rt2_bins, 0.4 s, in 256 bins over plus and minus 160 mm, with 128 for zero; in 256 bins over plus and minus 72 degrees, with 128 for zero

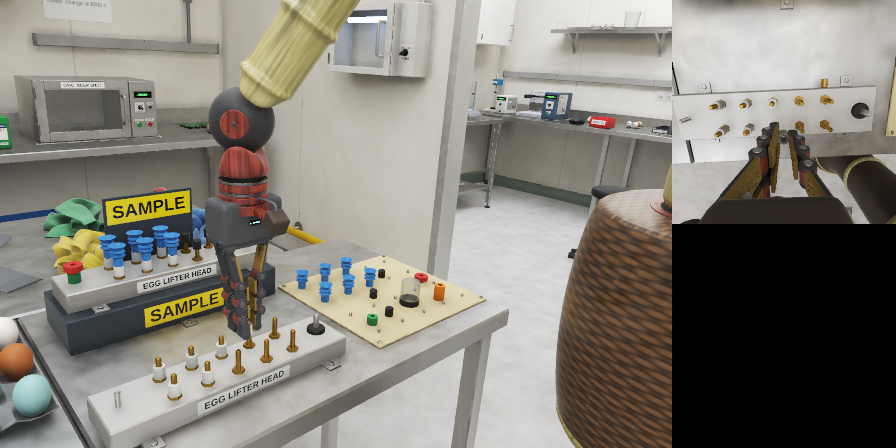R 432 483 961, -1 -1 -100, 7 -100 1, 12. Base. Camera -159 793 1319, 75 -59 -31, -60 -80 5

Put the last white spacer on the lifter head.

0 124 138 124 128 127 128 255 128 128 128
